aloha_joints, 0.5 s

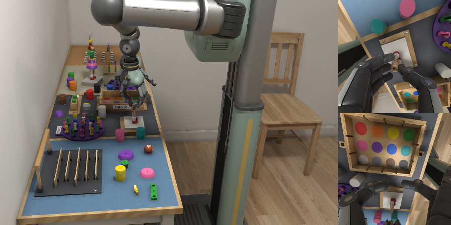R joints 100 38 -120 137 -68 -12 -5, 335 -171 112, 0 0 -100, -98 -18 0, 23, tips 0 -21 129, 23 101 131, 0 19 130, -23 101 131. L joints 96 8 -112 120 -68 0 -5, 330 2 109, -8 1 -100, 91 -42 -7, 11, tips 0 14 144, 23 -10 145, 0 -14 147, -23 -9 145. Torso joints 782. Base. Camera 421 1310 723, -16 -88 -44, -99 15 5
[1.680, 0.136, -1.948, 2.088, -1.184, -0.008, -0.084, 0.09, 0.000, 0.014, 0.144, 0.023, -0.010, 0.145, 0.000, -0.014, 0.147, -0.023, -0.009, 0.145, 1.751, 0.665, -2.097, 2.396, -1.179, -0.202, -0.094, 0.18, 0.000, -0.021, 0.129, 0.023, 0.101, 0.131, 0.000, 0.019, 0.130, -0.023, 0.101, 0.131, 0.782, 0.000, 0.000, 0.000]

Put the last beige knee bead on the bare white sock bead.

[1.658, 0.131, -1.965, 2.060, -1.173, -0.016, -0.108, 0.00, 0.000, 0.010, 0.143, 0.023, -0.010, 0.145, 0.000, -0.009, 0.145, -0.023, -0.010, 0.145, 1.751, 0.665, -2.097, 2.396, -1.179, -0.202, -0.094, 0.18, 0.000, -0.021, 0.128, 0.023, 0.104, 0.128, 0.000, 0.019, 0.130, -0.023, 0.103, 0.129, 0.782, 0.000, 0.000, 0.000]
